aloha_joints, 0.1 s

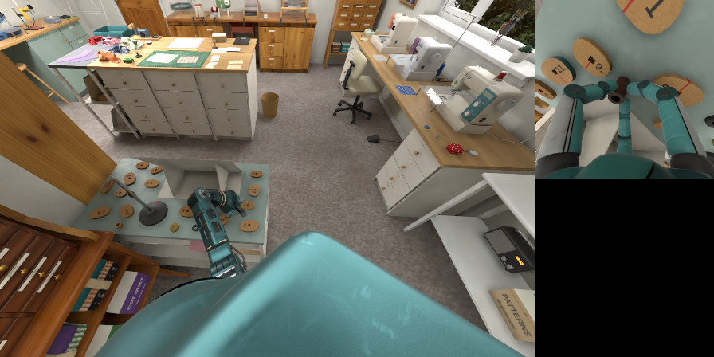R joints 26 19 82 -49 -94 -84, 437 -289 821, 12 -23 -97, 56 82 -13, 21, tips 0 -22 152, 11 7 150, -18 10 152. Torso joints 694. Base. Head -54 53. Camera 73 -60 1581, 35 -49 -80, -81 -58 0
[0.448, 0.338, 1.429, -0.852, -1.639, -1.468, 0.14, 0.000, -0.022, 0.152, 0.011, 0.007, 0.150, -0.018, 0.010, 0.152, 0.694, 0.000, 0.000, 0.000, -0.951, 0.931]

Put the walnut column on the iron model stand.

[0.448, 0.341, 1.472, -0.855, -1.670, -1.504, 0.03, 0.000, -0.017, 0.150, 0.009, 0.006, 0.150, -0.012, 0.007, 0.149, 0.694, 0.000, 0.000, 0.000, -0.951, 0.931]
